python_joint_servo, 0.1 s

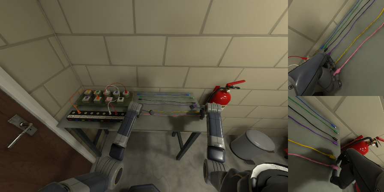R joints 46 32 -23 76 2 -67 2, 544 -491 9, -3 -14 -99, 89 -45 4, 10, tips 18 29 107, 18 65 108, 6 43 74, -10 40 66, -21 39 59. L joints -30 36 7 67 -15 -65 5, 606 -9 8, 7 12 -99, -95 30 -3, 11, tips 17 -29 107, 17 -65 108, 6 -43 74, -10 -40 66, -21 -39 60. Torso joints 606. Base. Camera 118 -9 626, 75 -6 -66, -8 -100 0
right.servo_j([0.795, 0.564, -0.401, 1.326, 0.043, -1.170, 0.042])
right.gripper.move(0.010)
right.move_thumb(0.018, 0.029, 0.107)
right.move_index(0.018, 0.065, 0.108)
right.move_middle(0.006, 0.043, 0.074)
right.move_ring(-0.010, 0.040, 0.066)
right.move_little(-0.021, 0.039, 0.059)
left.servo_j([-0.516, 0.637, 0.115, 1.173, -0.260, -1.137, 0.080])
left.gripper.move(0.011)
left.move_thumb(0.017, -0.029, 0.107)
left.move_index(0.017, -0.065, 0.108)
left.move_middle(0.006, -0.043, 0.074)
left.move_ring(-0.010, -0.040, 0.066)
left.move_little(-0.021, -0.039, 0.060)
torso.move(0.606)
base.move(0.000, 0.000, 0.000)

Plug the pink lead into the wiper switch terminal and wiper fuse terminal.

right.servo_j([0.799, 0.557, -0.413, 1.301, 0.041, -1.139, 0.051])
right.move_thumb(0.017, 0.029, 0.106)
left.servo_j([-0.515, 0.631, 0.114, 1.147, -0.263, -1.105, 0.089])
left.move_thumb(0.017, -0.028, 0.107)
left.move_middle(0.006, -0.044, 0.074)
left.move_ring(-0.010, -0.040, 0.065)
left.move_little(-0.021, -0.040, 0.060)
